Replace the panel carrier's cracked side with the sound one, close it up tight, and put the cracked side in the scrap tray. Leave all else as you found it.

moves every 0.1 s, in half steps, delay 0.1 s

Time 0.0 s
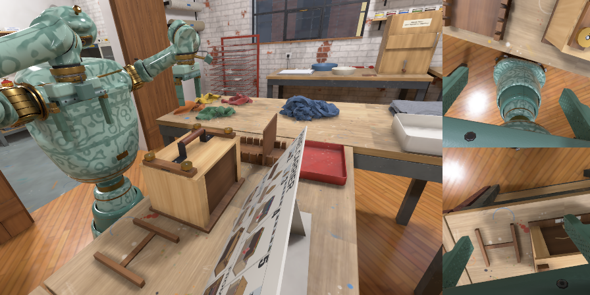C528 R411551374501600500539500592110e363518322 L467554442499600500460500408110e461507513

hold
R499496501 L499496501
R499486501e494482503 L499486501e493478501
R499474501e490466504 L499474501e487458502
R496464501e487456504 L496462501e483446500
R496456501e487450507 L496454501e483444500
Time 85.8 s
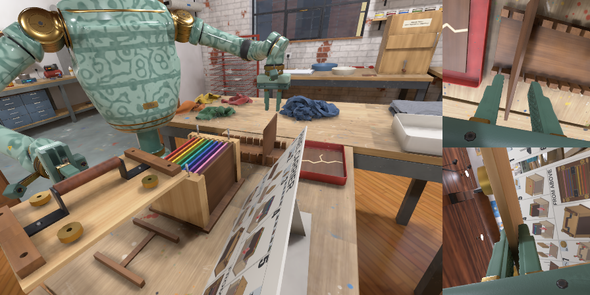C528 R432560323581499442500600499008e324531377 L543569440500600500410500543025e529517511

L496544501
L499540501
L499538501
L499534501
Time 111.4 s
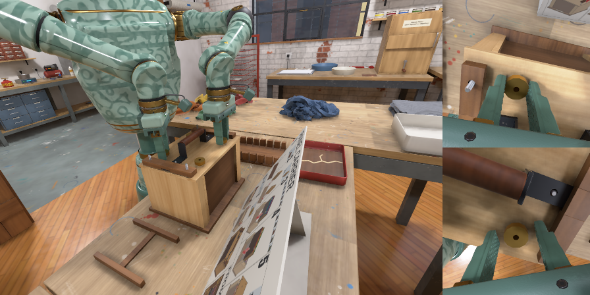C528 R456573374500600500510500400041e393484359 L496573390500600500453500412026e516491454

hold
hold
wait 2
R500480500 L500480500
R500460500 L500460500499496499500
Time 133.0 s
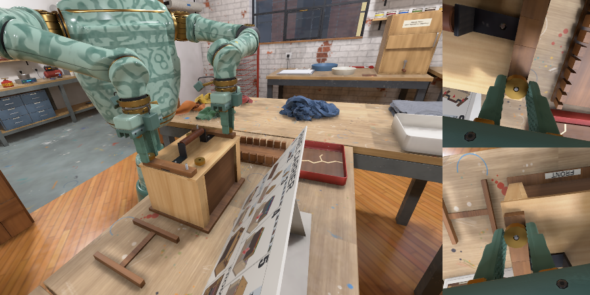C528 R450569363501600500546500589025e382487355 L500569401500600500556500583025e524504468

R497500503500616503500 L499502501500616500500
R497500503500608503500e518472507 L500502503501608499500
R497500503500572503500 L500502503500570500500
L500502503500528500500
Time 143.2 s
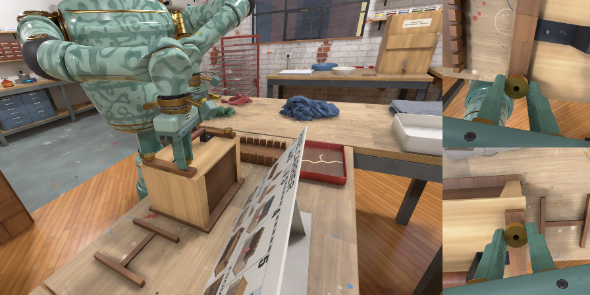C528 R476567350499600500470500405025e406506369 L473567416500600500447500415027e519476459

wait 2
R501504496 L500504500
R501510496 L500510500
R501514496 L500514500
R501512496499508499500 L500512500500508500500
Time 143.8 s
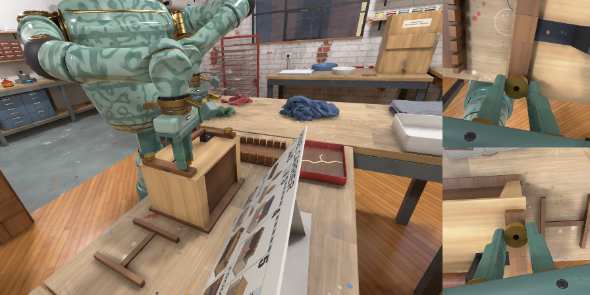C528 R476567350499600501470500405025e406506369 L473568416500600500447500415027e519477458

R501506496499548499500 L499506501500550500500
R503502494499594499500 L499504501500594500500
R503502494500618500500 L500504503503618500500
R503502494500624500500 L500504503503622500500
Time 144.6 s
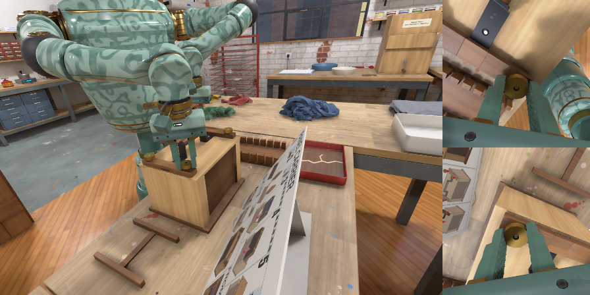C528 R476569351501600501400501495025e406504368 L474569415500600499402500522027e522485461

R500502494500624500500 L501504501501622499500
R499502496501624501500 L501504501501624499500
R499502496501624501500e503484497 L501504501501624499500
R499502496500624503500 L500504503501622499500
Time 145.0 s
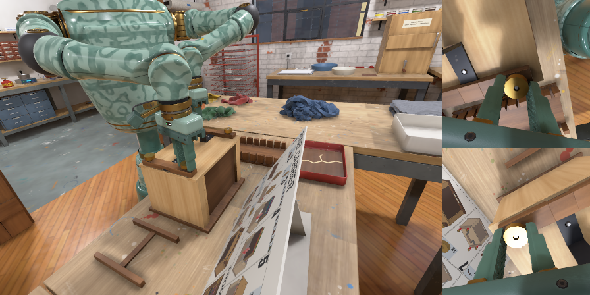C528 R476569350502600500434501575025e405503368 L474569415499600500456500590027e523489463

R499502496500624503500 L499504501500622497500
R497502497501624501500 L499504501501624499500
R497502497500624500500 L499504501501624499500
R499502499501624501500e509484503 L499504501501624499500
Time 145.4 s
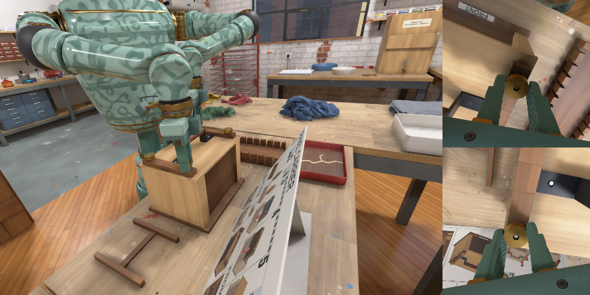C528 R476569350501600499517500599025e406500368 L474569415500600500542500591027e523494464

R499502499501624501500 L499504501501624499500
R499504499500624500500 L499504501501624499500
R499504499500624500500 L499504501501624499500
R499504499501622501500 L499504501501622499500
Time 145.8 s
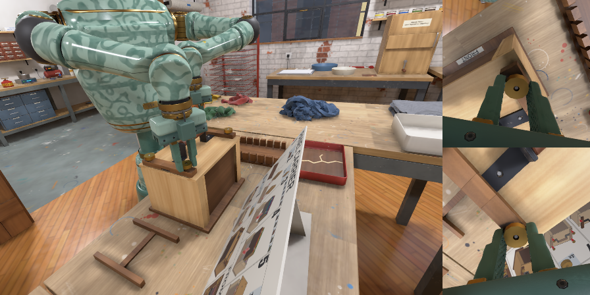C528 R476569350501600499587500549025e407497368 L474569415500600500597501524027e523498465

R499504499501624501500e510488504 L497504503501622499500
R499504499501616501500 L499504504501616499500
R499504499500574503500 L500504503501574499500
R499504499499522501513 L500504503501522499511
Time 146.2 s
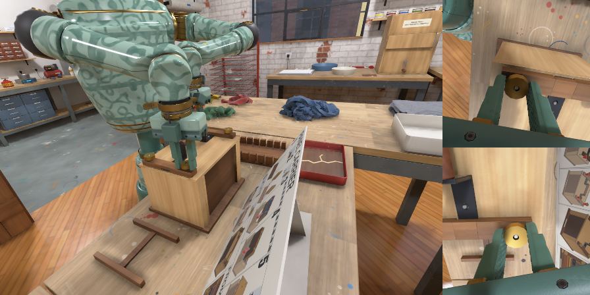C528 R476569350501600499594499465025e408494368 L474569415500600500581500442027e523503466

R499500499500460500500 L500502503500460500500
R500498500500412500500 L500498503500412500500
R500496500500390500500e497506500 L501494501500388500500
R499498501499386499500 L499496501500384500500
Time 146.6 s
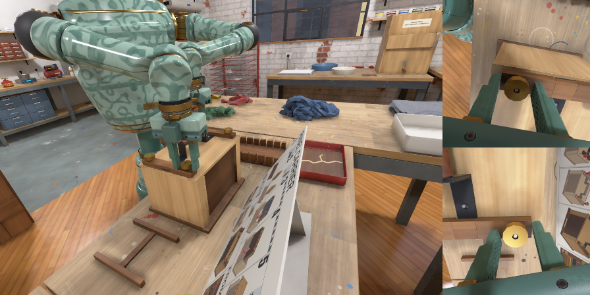C528 R476569350500600499599499483038e408495368 L474569415500600500591500459038e523502466

R500496500499386499500 L499498501500384500500
R500498500500386500500 L500500500500384500500
R501500501500386500500 L500500500500384500500
R501500501499386499500 L500500500500384500500
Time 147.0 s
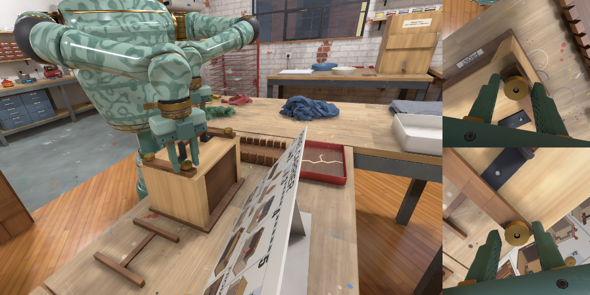C528 R476568350501600499578500562038e407498368 L474569415500600500591500542038e523497465

R499500501499386499500e499508499 L499498501499384501500
R499498501500386500500 L499498501499386501500
R499498501500386500500 L500500500500386500500
R500500503499386499500 L500500500500386500500
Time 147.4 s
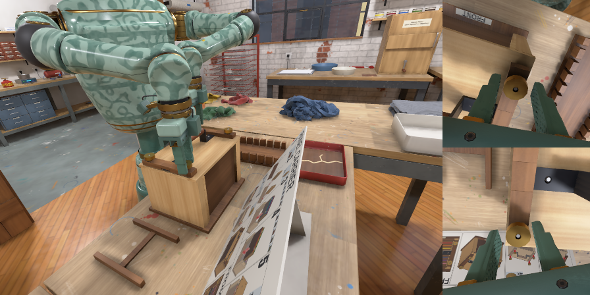C528 R476568350501600500505500600038e406500368 L474569415499600500529500596038e523493464

R500500500499386499500 L500498500500384500500
R500500500500386500500e501506504 L499498501500384500500
R500500500500386500500 L499498501499384501500
R500498500499386499500 L499498501499386501500
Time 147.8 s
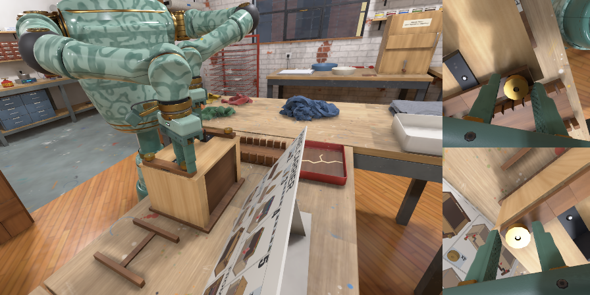C528 R476569350501600501429500571038e406503368 L474569415500600500447500585038e522488462

R499498501499384499500 L500500500499384501500
R499498501499386499500 L500500500499384501500
R500500500500386500500 L500498500500384503500
R500500500499386499500e501506501 L499498501500384503500
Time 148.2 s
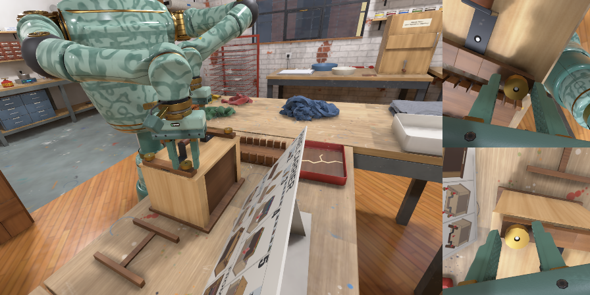C528 R476569350501600501400501495038e406505369 L474569415500600499401500517038e521484461

R500500500499386499500 L499500501500384500500
R499498499499386499500 L499500501500384500500
R499498501500386500500 L500498500499384501500
R499498501500392500500 L500498500499390501500
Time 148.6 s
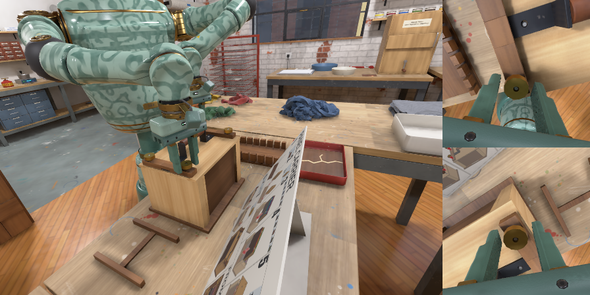C528 R476569350500600500436500423038e406507369 L474569415500600500422500437038e519479458

R501500501500432500500 L500498500499432501500
Re500496500 L499498501500474500500
hold
hold
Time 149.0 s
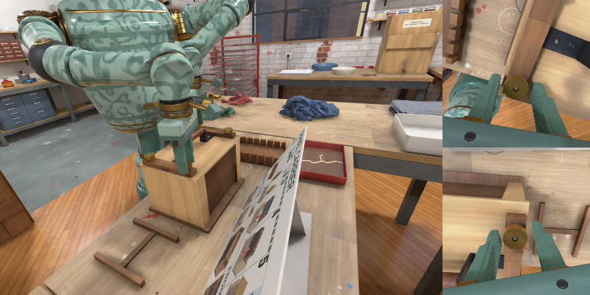C528 R476569350500600500483500401038e407507370 L474569415500600500465500406038e518475457

R497498503500548500478 L500500500500550500478
R496498504500596500500 L500500500500596500500
R497498503500618500500 L500500500500616500500
R497498500500620500500 L500500500501620499500
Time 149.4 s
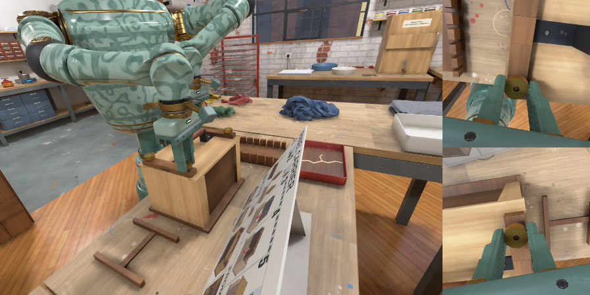C528 R476569350500600501452501412026e406507369 L474569415500600500436500423026e519477458

R497498500500618500500e499486493 L500500500501618499500
R497498500501618501500 L500500500501618499500
R497498500501618501500 L500500500499618499500
R497498500501618501500 L500500500499618499500
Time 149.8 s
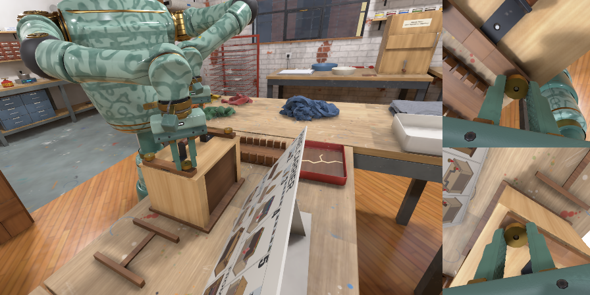C528 R476569350501600500402501480025e405505368 L474569415500600500400500499026e521483460

R497498500501618501500 L499500501500616497500
R497498500501618501500 L499500501500616497500
R497498500501618501500e503482497 L499500501500618497500
R497498500501616501500 L499500501500618500500
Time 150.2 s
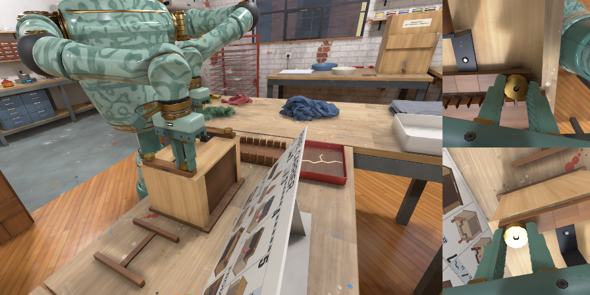C528 R476569350502600500421501562025e405504368 L474569415500600500434500575026e522487462

R497500500501616501500 L499500501500616500500
R497500500501620501500 L499500501500618500500
R496500501503618503500 L499500501500618497500
R496500501503618503500 L499502501500618497500
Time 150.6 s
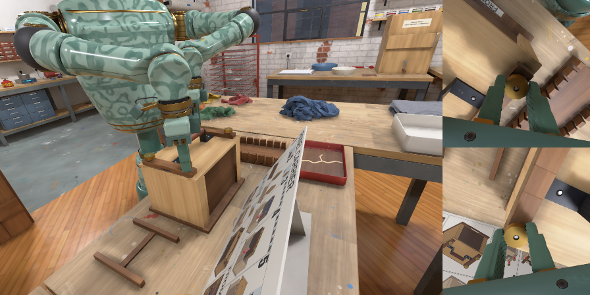C528 R476569350502600499495501600025e405500367 L474569415499600500514500599026e523492463

R496500501501616501500e507482501 L499502501501616499500
R496500501501616501500 L500502503501616499500
R496500501501618501500 L500502503500618500500
R496500501501618501500 L500502503500618500500
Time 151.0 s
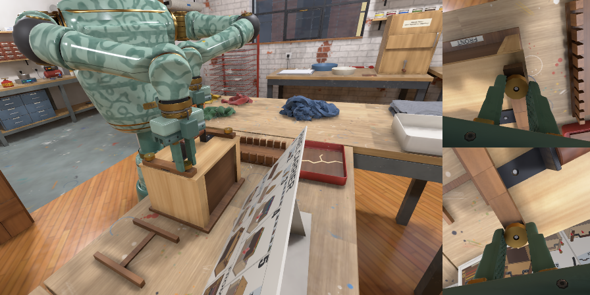C528 R476569350501600499573500569025e406497367 L474569415500600500585500553025e523496464

R496500501501618501500 L500502503501618499500
R496500501501616501500e509484503 L500502503501616499500
R496500501501616501500 L500502503500616497500
R496500501501610501500 L500502503499610499500
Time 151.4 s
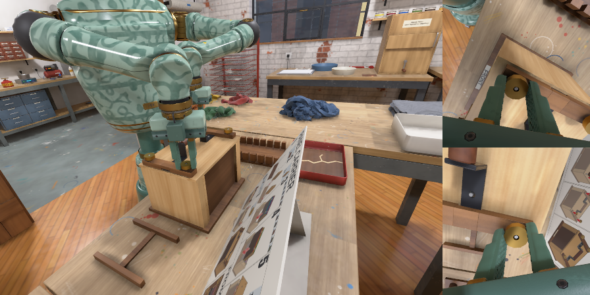C528 R476569350501600499599499490025e407495368 L474569415500600500596501470025e523501466

R496500501501570501500 L500502503500570500500
R496500501501518501513 L500502503501518499513
R496500501501458501500 L500502503501456499500
R496500501500408500500 L499500501500408500500
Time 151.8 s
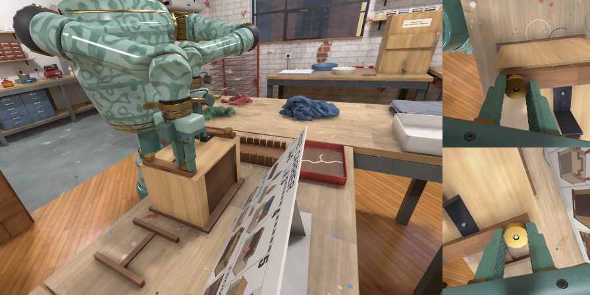C528 R476569350501600499582499442025e408493368 L474569415500600500569500428033e523503466

R499500501500386500500e496510499 L497498500499386501500
R499500501500384500500 L499498501499382501500
R501500501500382500500 L500498500500382500500
R500498500500384500500 L500500500500384500500
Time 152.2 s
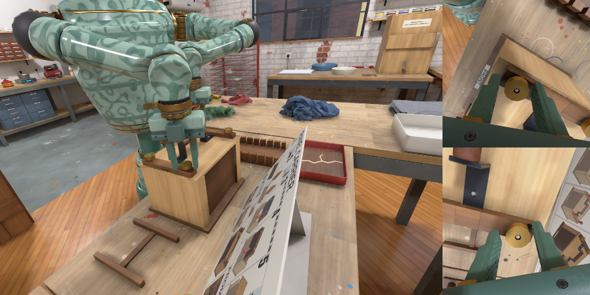C528 R476569350500600499599500513038e407495368 L474569415499600500600501494038e524500466

R500498500499384499500 L499498499500384500500
R499500501500382497500e496508496 L499498501500382500500
R499500501500384500500 L499498501499382501500
R500498500500382500500 L499500501499380501500
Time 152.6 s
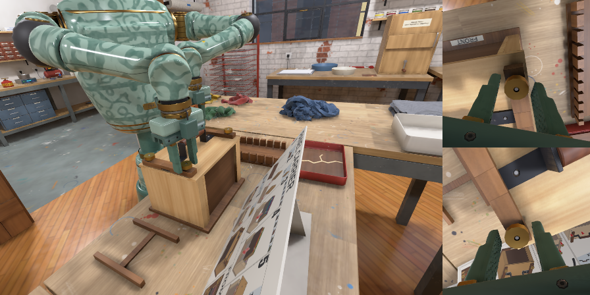C528 R476569350501600499556500583038e406498367 L474569415500600500570500571038e523495464

R501498501500384500500 L501500501500382500500
R500498500499382499500 L500498500500382500500
R499500501499382499500 L499498499500382503500
R500500500499384499500e499508501 L500498500500382503500
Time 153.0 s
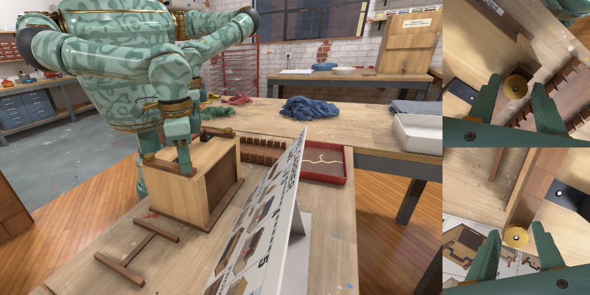C528 R476569350501600500474500597038e405501367 L474569415500600500491500600038e523491463

R500500500500386500500 L500500503500384500500
R500498503500384500500 L500500503500384500500
R499498501500382500500 L499500501499382501500
R499498499499382499500 L499498499499382501500
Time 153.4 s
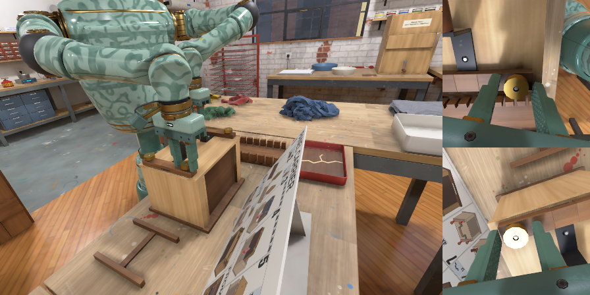C528 R476569350501600501410500544038e405504368 L474570415500600500419500559038e522486461

R500500500499384499500e501506501 L500498500500384503500
R500500500499384499500 L500498500500384503500
R500498503500382500500 L499500501500382500500
R500498503500384500500 L499498501500382500500
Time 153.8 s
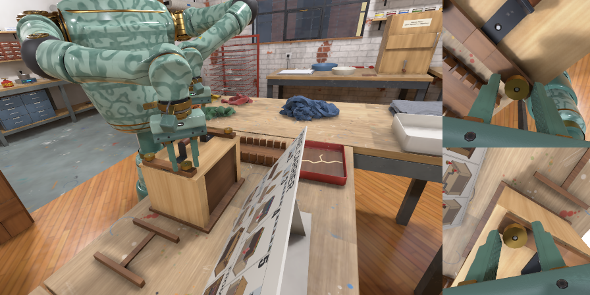C528 R476569350500600500408500461038e405506369 L474569415499600500403499476038e521481460

R500500500500384500500 L499498501499382501500
R500500500500392500500e500504503 L499500501499392501500
R500498500500430500500 L500500500499430501500
R500498500500474500500 L500498500
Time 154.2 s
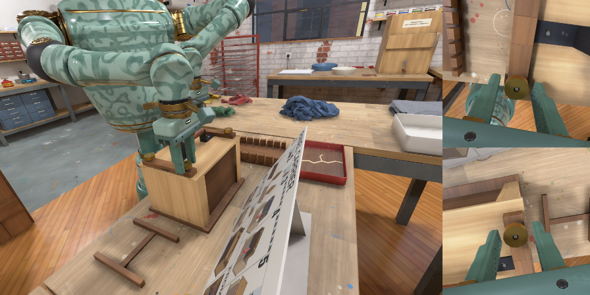C528 R476569350499600500467500406038e406507370 L474570415500600500453500412038e518476458

L500498500500496500500
R499500501500500497500
hold
R497498500500500500500
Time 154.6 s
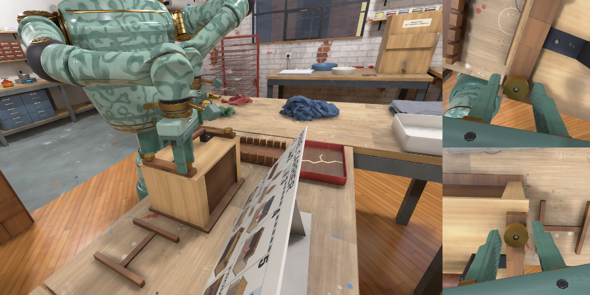C528 R476569350500600500479500402038e406507369 L474569415500600500464500407038e518476458

hold
R501498501
R501500501
hold
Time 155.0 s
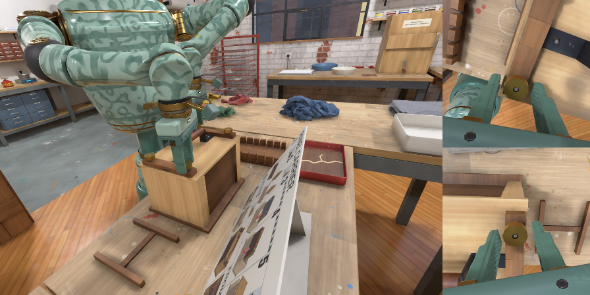C528 R476569350500600500479500402038e406507369 L474569415500600500463500407038e518476458

R499500501500508500478 L499498501500508500478
R499500501500548500500 L499498501501546499500
R499500501500592500500 L499498501501590499500
R499500501501612501500 L500500500501612499500
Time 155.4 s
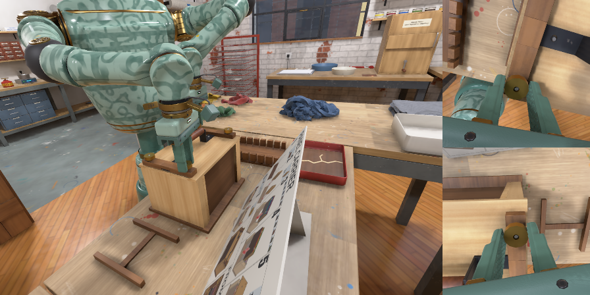C528 R476569350500600500465500406027e406507369 L474569415500600500451500413027e518476458

R499500501501616501500e503488497 L500500500501618499500
R499500501500618500500 L500500503501618499500
R499500501500618500500 L500500503501616499500
R499500501501620501500 L500500503501618499500
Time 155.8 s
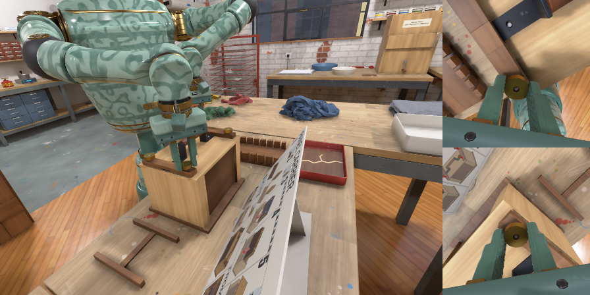C528 R476569350500600501407501463027e405505368 L474569415500600500402499478027e521482460

R499500501501618501500 L500500503501618499500
R499500501500618503500e503486500 L500500503500618497500
R497500500500618503500 L500500503500618497500
R497500500500618503500 L500500503500618497500
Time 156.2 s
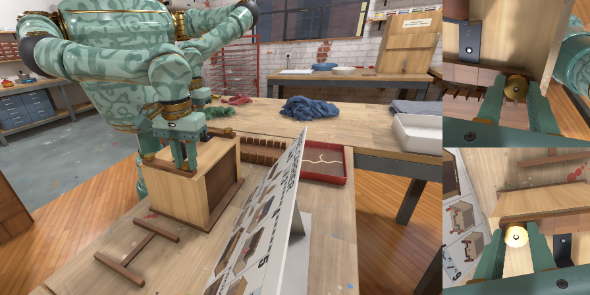C528 R476569350501600500411501546027e405504368 L474569415499600500420499559027e522487462

R497500500501618501500 L500500503500618497500
R496500501501618501500 L500500503500618497500
R496500501501618501500e507484499 L500500503500618497500
R497500503503618503500 L500500503500618497500e504530510
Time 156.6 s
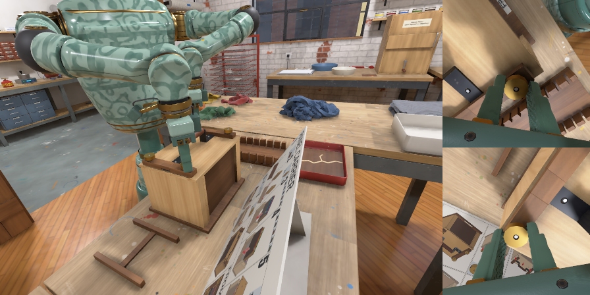C528 R476569350502600499478501597027e405502367 L474569415499600500493500600027e523491463

R497502503503618503500 L500500503500618497500
R497502503501618501500 L500500503500618500500
R497502503501618501500 L500500503500618500500
R497502503501616501500 L500500503501616499500
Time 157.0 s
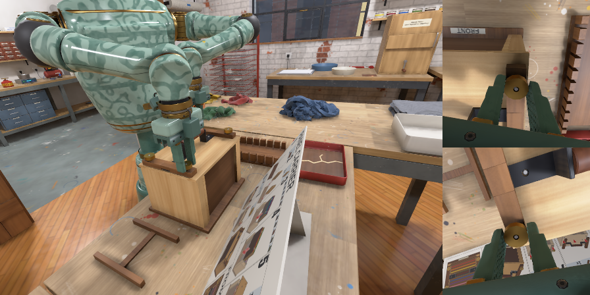C528 R476569350501600499560500580027e406498367 L474569415500600500572500570027e523497465

R497502503501618501500e506484503 L500500503501618499500
R497502503501618501500 L500500503500618497500
R496502504500616503500 L500500503500616497500
R496502504500616503500 L500500503501616499500
